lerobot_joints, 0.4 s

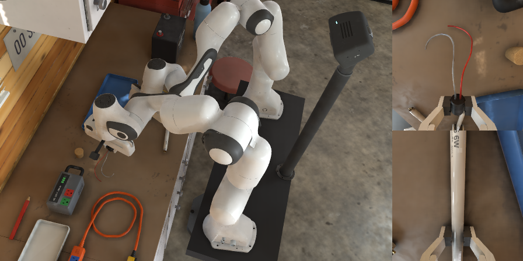R joints 33 18 10 124 5 28 -31, 502 47 14, 8 19 -98, 93 -37 0, 15. L joints 9 -3 -2 134 0 49 -94, 552 298 93, -1 0 -100, 98 -20 -1, 18. Camera 133 1046 1395, 8 -58 -81, -95 -28 11
{"right_j1.pos": 32.6, "right_j2.pos": 17.5, "right_j3.pos": 9.6, "right_j4.pos": 124.1, "right_j5.pos": 4.9, "right_j6.pos": 28.2, "right_j7.pos": -30.9, "right_grip.pos": 19, "left_j1.pos": 8.9, "left_j2.pos": -2.9, "left_j3.pos": -1.7, "left_j4.pos": 134.3, "left_j5.pos": -0.3, "left_j6.pos": 48.9, "left_j7.pos": -94.1, "left_grip.pos": 23}

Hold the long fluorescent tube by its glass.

{"right_j1.pos": 31.5, "right_j2.pos": 14.6, "right_j3.pos": 10.6, "right_j4.pos": 123.5, "right_j5.pos": 5.7, "right_j6.pos": 31.9, "right_j7.pos": -33.8, "right_grip.pos": 0, "left_j1.pos": 10.6, "left_j2.pos": -1.0, "left_j3.pos": 0.2, "left_j4.pos": 135.4, "left_j5.pos": -0.1, "left_j6.pos": 45.9, "left_j7.pos": -90.7, "left_grip.pos": 0}
